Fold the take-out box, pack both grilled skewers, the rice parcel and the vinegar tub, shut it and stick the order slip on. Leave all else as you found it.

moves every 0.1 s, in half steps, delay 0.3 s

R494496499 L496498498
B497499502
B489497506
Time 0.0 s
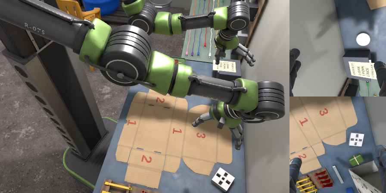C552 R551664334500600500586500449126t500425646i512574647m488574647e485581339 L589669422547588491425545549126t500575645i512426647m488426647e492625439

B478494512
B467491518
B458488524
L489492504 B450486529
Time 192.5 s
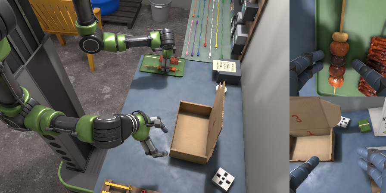C552 R508672333564577492481505402066t500458645i512541647m488542646e390649350 L522721470498599490523510597048t500533645i512468647m488468647e434652448

Lt500516505i500491502m500491502
Lt500517504i500489502m500490502
L496498500t500513502i500495501m500496501
Lt500510501i500499500
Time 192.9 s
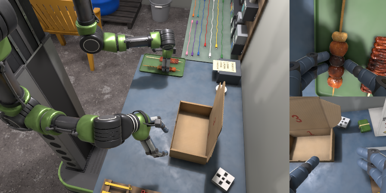C552 R508672333564577492481505402066t500458645i512541647m488542646e390649350 L522722470498599490523511597026t500520643i512477645m488477645e434652448

Li500502500m500502500
hold
Lt500503501
Lt500502501
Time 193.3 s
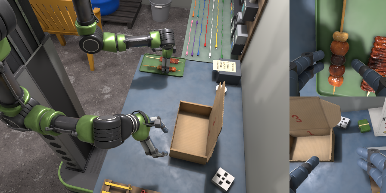C552 R508672332564577492481505402066t500458645i512541647m488542646e390649350 L522721470498599490523510597048t500534646i512468647m488468647e434652448

Lt500501501
R510506513501498503500 Lt500500501
R526520536501496507500 Lt500499500
R548538565504492515500
R567558591505490524500 Lt500498499
R583566609506488527500
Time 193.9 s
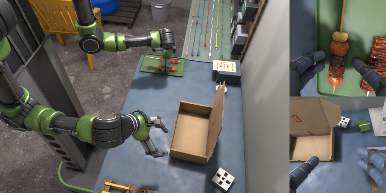C552 R509672334563577492482505402066t500458645i512541647m488542646e392649349 L522721470498599490523510597047t500535647i512470647m488470647e434652448

R587572620507486529500 Lt500498500
R586568622506486525500 Lt500498500
R580564621504490520500 Lt500498500
R573558616503494512500 Lt500497500
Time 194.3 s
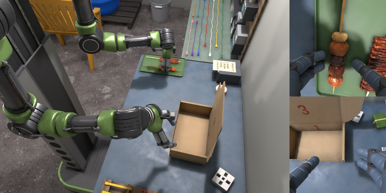C552 R518681346554584497486505401066t500458645i512541647m488541646e401651343 L522721470498599490523510597046t500533646i512470647m488470647e434652448

R568552613
R563548609
R558546605
R547548582
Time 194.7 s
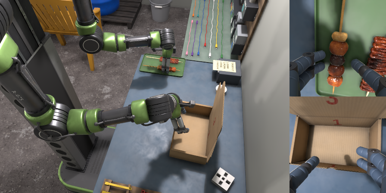C552 R532692367543590502491506401066t500458645i512541647m488541646e420652342 L522721470498599490523510597045t500532646i512470647m488470647e434652448

R528550550 Lt500499500
R513546521 Lt500499499
R502540505
R498534499
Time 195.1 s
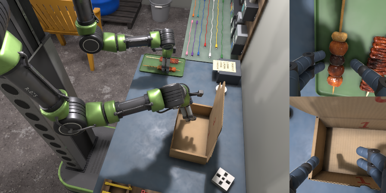C552 R542701384542591502491506401066t500458645i512541647m488541646e433650346 L522721470498599490523510597044t500531646i512470647m488470647e434652448

R497536497
R495540496
Rt500502501 Lt500501501
Rt500506501
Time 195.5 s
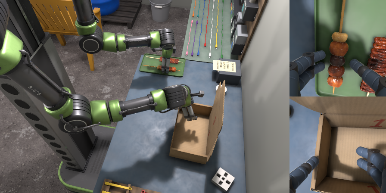C552 R544706388543590503491508401067t500457645i512541647m488541646e435649347 L521721470498599490523510597043t500530645i512470647m488470647e434652448

Rt500510502
Rt500513502
Rt500515502 Lt500502501
Rt500517501
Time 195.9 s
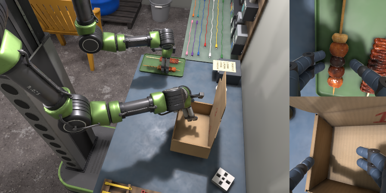C552 R545708388545589506491511401075t500449644i512541647m488541646e436649347 L521721470498599490523511597042t500530645i512470647m488470647e434652448

R491528491489498506500t500518501 Lt500503500
Rt500519500
Rt500519500
Rt500519500
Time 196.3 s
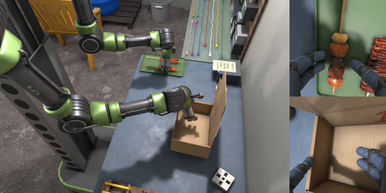C552 R545708388545589507491512401074t500450645i512541647m488541646e436649347 L521721470498599490523510597043t500530646i512470647m488470647e434652448

Rt500517500
Rt500515500
Rt500510501
Rt500509501
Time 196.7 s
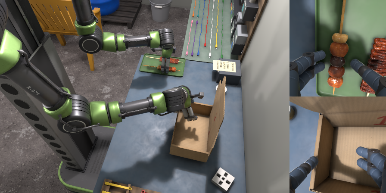C552 R545707388544589508492512401066t500458645i512541647m488541646e436649347 L521721470498599490523511597044t500532645i512470647m488470647e434652448

R495534491t500511501i500493500m500493500
R495524491t500512500i500488500m500488500 Lt500500501
R494512493t500511500i500488500m500488500
R494502493t500511500i500489500m500489500
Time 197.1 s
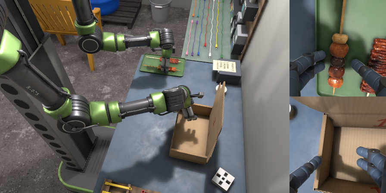C552 R544707388544589508493512401060t500463645i512540647m488541646e436649347 L521721470498599490523511597045t500532645i512470647m488470647e434652448

R494490495489502504500t500509499i500497499m500497499
R496472498491504505500t500520495i500490497m500490497
R505462513491510505500t500528489i500482494m500482494 Lt500501500
R520464538491522511500t500529488i500477493m500477493
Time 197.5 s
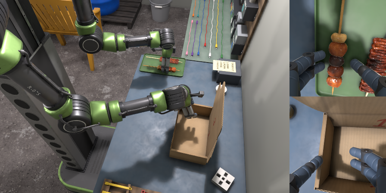C552 R544706388543590505492509401043t500468646i512527647m488528646e435649347 L521721470498599490523510597044t500531646i512470647m488470647e434652448

R526488553491528516500t500491504i500504503m500504503
R525518553493526516500i500512505
R517548536496518514500m500514505
R507568518498510510500
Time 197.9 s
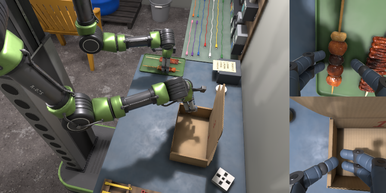C552 R546701391539592498484505401000t500496636i512510641m488511641e437649348 L522721470498599490523510597045t500532646i512470647m488470647e434652448

R500576504500504509500
R498572499
R499560497502500505500
R498536499
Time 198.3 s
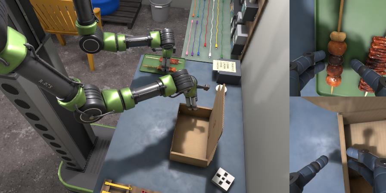C552 R549709397531595492474500404033t500474645i512524647m488524647e446645354 L522721470498599490523510597044t500531645i512470647m488470647e434652448

hold
hold
hold
R495500487t500502500i500497500m500498500
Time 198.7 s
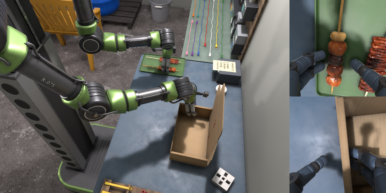C552 R549719397528596492473500404034t500474645i512525647m488525647e450643355 L522721470498599490523510597044t500531646i512470647m488470647e434652448

R494500480501498498500t500505500i500495500m500495500
R494500480i500495500
Rt500505500i500495500m500495500
Rt500505500i500495500m500495500 Lt500500499
Rt500505500i500495500m500495500 Lt500499500
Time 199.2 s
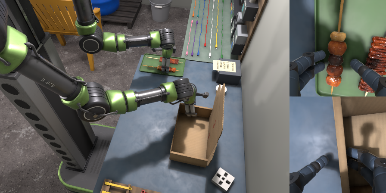C552 R548719396528596493474500404031t500475645i512523647m488523647e449644354 L522721470498599490523510597044t500531645i512470647m488470647e434652448

R498498499t500505500i500495500m500495500 Lt500499500
Rt500505500i500495500m500495500 Lt500500501
R498504499t500505500i500495500m500495500
R498508499t500505500i500494500m500495500
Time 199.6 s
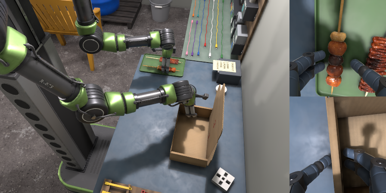C552 R548719394528596493474500403019t500482645i512517647m488517647e448644354 L522721470498599490523510597044t500531645i512470647m488470647e434652448

R498512499t500505500i500494500m500495500
R498512499t500505498i500495498m500496498
Rt500517491i500487493m500487494
Rt500527483i500478488m500479489
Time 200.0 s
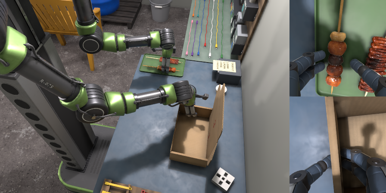C552 R548720394528596493474500403007t500487646i512511647m488512647e449644354 L522721470498599490523510597044t500531646i512470647m488470647e434652448

Rt500529481i500476487m500477488
Ri500475487m500476488
hold
Rt500527483 Lt500501500
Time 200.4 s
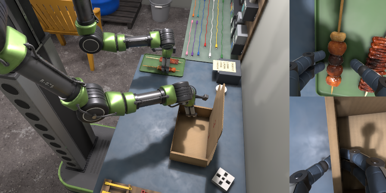C552 R548721394528596493474500403003t500490644i512510646m488510646e449644354 L522721470498599490523510597044t500531646i512470647m488470647e434652448

Rt500515493i500487495m500488495
Rt500501500i500499500m500499500
Rt500499500i500501500m500501500
Rt500498500i500503500m500503500
Rt500497500i500504500m500504500
Rt500492500i500509500m500508500
Rt500485500i500512500m500515500
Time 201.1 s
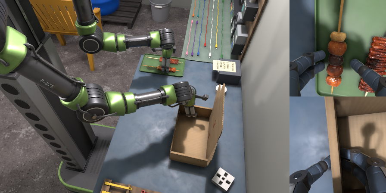C552 R548721394528596493474500403007t500488645i512512647m488512646e449644354 L522721470498599490523510597044t500531646i512470647m488470647e434652448

Rt500489501m500516501
Rm500515501
Rm500511501
Rm500509501
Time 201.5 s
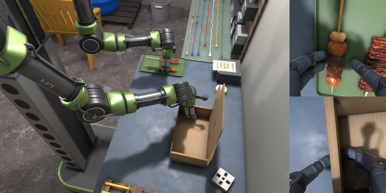C552 R548721394528596493474500403030t500476645i512522646m488522645e449644354 L522721470498599490523510597044t500531645i512470647m488470647e434652448

Rm500506501
hold
R499498497m500502502
hold
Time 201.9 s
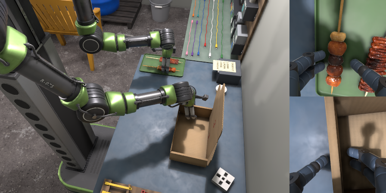C552 R548721394528596493474500403036t500474646i512525647m488529646e449644354 L522721470498599490523510597044t500531645i512470647m488470647e434652448

Rm500501502
Rm500500501
R498500499m500499501
Rm500499501
Rm500498501
R498496499500500500500m500498500
R497476501501500503500m500497500
R498450504502500505500
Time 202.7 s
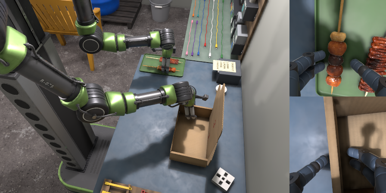C552 R548721394528596493474500403036t500474646i512525647m488528647e449644354 L522721470498599490523510597044t500531645i512470647m488470647e434652448

R496420505503500512500m500498499
R491404509502500521500
R490414526496502533500
R489440543488504543500
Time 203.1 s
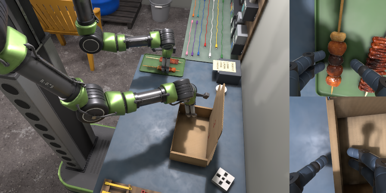C552 R548716394526596493474500403035t500474646i512525647m488526647e449644354 L522721470498599490523510597044t500531645i512470647m488470647e434652448

R493480541486502537500
R494512528487502525500
R495526511
R495528502
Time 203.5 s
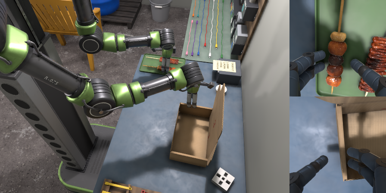C552 R546704399508599490474492404034t500474646i512525647m488525647e455641356 L522721470498599490523510597044t500531645i512470647m488470647e434652448

R497526497
R495532496
R496540494
R496546494i500500501m500499502
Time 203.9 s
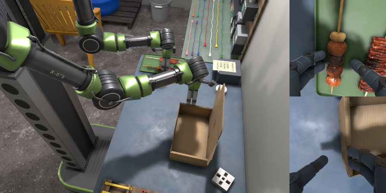C552 R546706401500599485474486405034t500474646i512525646m488525646e462636361 L521721470498599490523510597044t500531645i512470647m488470647e434652448

hold
R494544493i500499502m500498504
hold
Ri500498503
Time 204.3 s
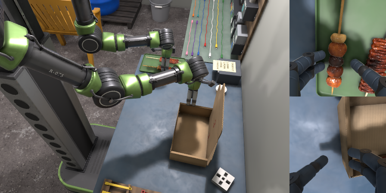C552 R546707402500599484474484405036t500474646i512526645m488527644e463635362 L521721470498599490523511597044t500531646i512470647m488470647e434652448

Rm500497505
hold
R494538493507498499500m500496505
R494528493m500496504
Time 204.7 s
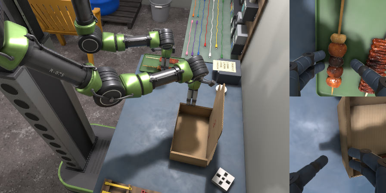C552 R546706402499598483474483405036t500474646i512526646m488527645e464634362 L521721470498599490523511597044t500531646i512470647m488470647e434652448

R494516493i500498502
R494504493i500498501m500496503
R493486490
R489464484508500493500i500499499
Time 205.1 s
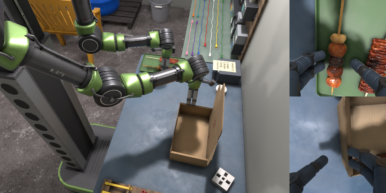C552 R546706402499599483474483405035t500474646i512525647m488526647e464634362 L521721470498599490523511597044t500531646i512470647m488470647e434652448

R479450460509498484500i500501499m500499500
R458448422513496471500i500501499m500501498
R439460387516496463500m500502497
R429468370519494458500i500501499m500503498
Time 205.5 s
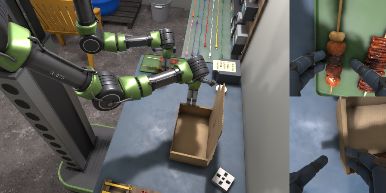C552 R545703400500599486474486404032t500474646i512523648m488523650e461637360 L522721470497599490523510597043t500531645i512470647m488470647e434652448

R432472373517494457500
R441476388514496463500
R457482419510498472500
R477488454
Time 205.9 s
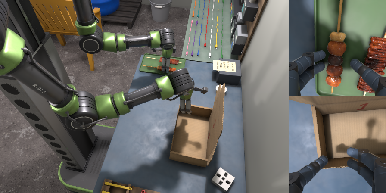C552 R537696383521598495475501403034t500474646i512525647m488524647e441648349 L522721470498599490523510597044t500531645i512470647m488470647e434652448

hold
hold
R498500499
hold
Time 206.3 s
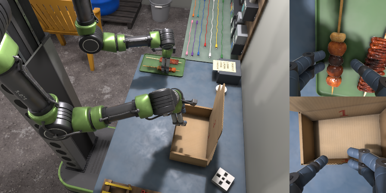C552 R530693370535594502478510403034t500474646i512525646m488525647e422652342 L521721470498599490523510597044t500531646i512470647m488470647e434652448

R495498496 Lt500496500i500505500m500505500
R485488476498500495500 Lt500488500i500513500m500513500
R469474451495500487500 Li500513500
R451460423493500482500 Lt500488500i500512499m500512499
R438450402491502476500 Lt500499499i500502499m500502499
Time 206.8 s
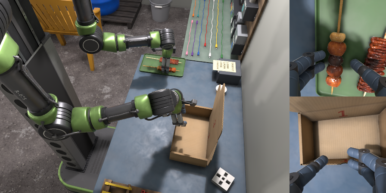C552 R530693370535594501478510403034t500474646i512525646m488525647e421652342 L521721470498599490523510597043t500531645i512471647m488471647e434652448

R434444392491502476500 Lt500495498i500504498m500504498
R433442389490502474500 Lt500492496i500506497m500506497
R433440389490502474500
R434442392490502474500 L500494500t500491497i500507498m500507498
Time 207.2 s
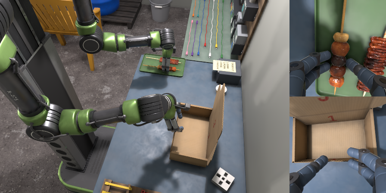C552 R524687359544590498478509403034t500474646i512525646m488525647e410652341 L522721470498599490523510597026t500523646i512479648m488479648e434652448

R439450405490502478500 L500466500
R451460423490502483500 L501436494499498497500
R469474451494502489500 L505418460490484489500
R485486476 L511418422478470481500
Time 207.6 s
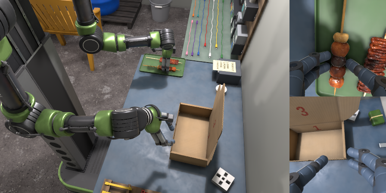C552 R513677340557582494479507403034t500474646i512525646m488525647e396650346 L521721470498599490523511597025t500522645i512480647m488480646e434652448

L518428381466452474500
L522438357459442473500
L524446342457436474500
L526452339456432480500
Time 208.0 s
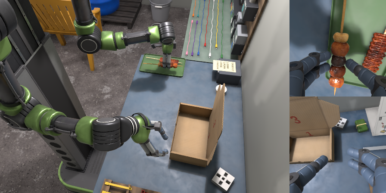C552 R507672330564577490479506402034t500474646i512525646m488525647e391649351 L523710465504599485516514598025t500522645i512480647m488480647e432652448

L531462337460430487500
L537474335461428494500
L544490333466428498500
L550502334470428504500
